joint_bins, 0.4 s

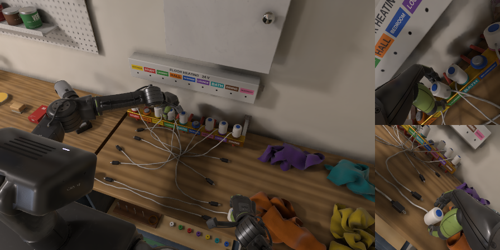R joints 61 101 -87 137 37 -31 54, 357 -337 36, 15 5 -99, 97 19 15, 47, tips 15 15 124, 24 78 126, 6 77 125, -10 40 66, -22 39 59. L joints 93 11 -94 63 57 -63 52, 677 33 121, 12 11 -99, -98 14 -10, 46, tips 14 -16 124, 23 -78 125, 6 -76 125, -10 -42 58, -22 -41 52. Torso joints 426. Base. Camera -60 -299 875, 66 22 -72, 33 -94 1

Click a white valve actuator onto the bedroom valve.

127 126 124 127 121 129 133 89 128 130 128 128 124 128 128 124 128 128 128 128 128 128 128 128 128 128 128 128 128 128 136 128 127 128 128 129 128 128 128 129 128 128 130 128 129 130 128 128 128 128
